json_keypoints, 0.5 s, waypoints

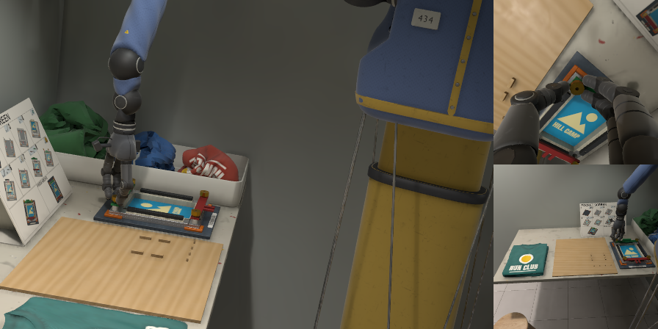R 256 -764 73, 0 1 -100, -60 -80 -1, 21, tips 0 -23 177, 15 21 178, -15 21 178. Camera 2032 233 803, -90 -33 -28, -38 92 15
{"arm": {"points": [255.8, -764.4, 193.2, 268.7, -747.3, 73.4, 243.9, -780.2, 73.1], "thumb": [0.0, -22.7, 176.7], "index": [15.2, 21.3, 178.1], "middle": [-15.2, 20.7, 178.3]}}

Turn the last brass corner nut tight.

{"arm": {"points": [254.2, -763.9, 193.2, 256.6, -753.6, 73.2, 252.5, -773.2, 73.1], "thumb": [0.0, -9.6, 172.6], "index": [15.2, 11.9, 175.5], "middle": [-15.2, 10.6, 175.8]}}
